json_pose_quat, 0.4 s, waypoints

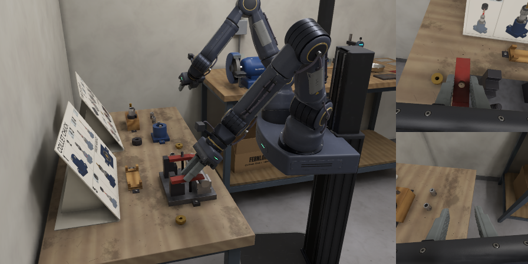R 473 -359 1046, 31 -67 -68, -91 -42 0, 42. L 489 352 976, 68 17 -71, 23 -97 0, 26. Base. Camera 510 1313 1542, -5 -91 -40, -100 6 0
{"right": {"position": [0.473, -0.359, 1.046], "rotation": [0.216, 0.773, -0.491, 0.338], "gripper": 0.042}, "left": {"position": [0.489, 0.352, 0.976], "rotation": [0.045, -0.919, -0.109, -0.376], "gripper": 0.026}, "base": [0.000, 0.000, 0.000]}

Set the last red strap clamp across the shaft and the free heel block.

{"right": {"position": [0.473, -0.360, 1.046]}, "left": {"position": [0.476, 0.288, 0.995], "rotation": [0.039, -0.920, -0.096, -0.378], "gripper": 0.000}}
